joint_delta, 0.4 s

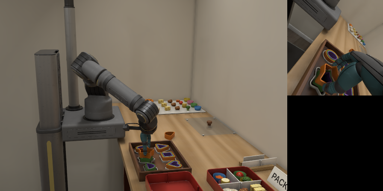R joints 110 58 56 92 -19 79 -124, 227 -316 59, 0 1 -100, 28 96 1, 47, tips 13 10 105, 18 69 106, 3 70 105. Torso joints 590. Base. Camera 9 -1390 547, 18 95 -24, 98 -19 1

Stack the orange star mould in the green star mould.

R495511491499493490497485t500506500i499497500m501497500 B500500500
